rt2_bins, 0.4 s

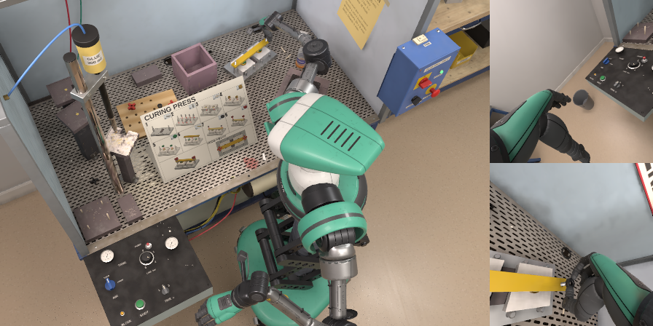R -85 -865 96, -21 -1 -98, 7 -100 -1, 7, tips 18 31 106, 18 61 108, 7 45 63, -10 43 56, -22 42 51. L 410 314 254, 0 0 -100, -100 0 0, 96, tips 15 12 123, 21 -106 124, 4 -106 125, -13 -107 122, -28 -104 102. Base. Camera 490 709 1758, -16 -49 -86, -97 25 4

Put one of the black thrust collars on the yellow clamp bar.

0 127 127 124 128 128 128 255 128 128 128 128 128 128 128 128 128 128 128 128 128 128 128 128 128 128 128 128 128 0 128 128 128 128 128 128 128 128 128 128 128 128 128 128 128 128 128 128
